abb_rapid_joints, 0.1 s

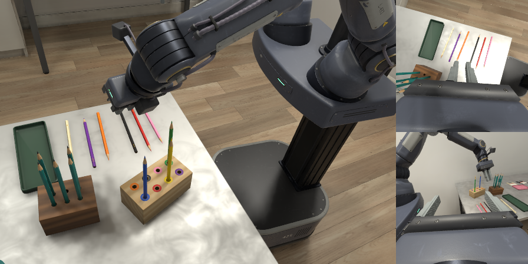R joints 23 34 1 107 62 81 34, 437 -126 256, 8 99 -7, 100 -8 2, 110. L joints -2 49 -18 63 29 60 85, 654 196 185, 23 -48 -84, -94 -34 -6, 16. Torso joints 538. Camera 711 698 628, -29 -64 -71, -94 31 11
T_ROB_R: MoveAbsJ [22.9,34.2,1.3,107.4,61.9,80.5,34.3], vmax, fine, tool0;
T_ROB_R: g_MoveTo 110.0;
T_ROB_L: MoveAbsJ [-2.1,49.2,-18.3,62.6,29.4,60.2,85.2], vmax, fine, tool0;
T_ROB_L: g_MoveTo 16.4;
Set_torso [538.1];

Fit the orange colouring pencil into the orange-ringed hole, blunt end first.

T_ROB_R: MoveAbsJ [22.9,34.2,1.3,107.4,61.8,80.6,34.3], vmax, fine, tool0;
T_ROB_L: MoveAbsJ [-0.6,58.5,-16.2,53.3,28.0,63.3,80.4], vmax, fine, tool0;
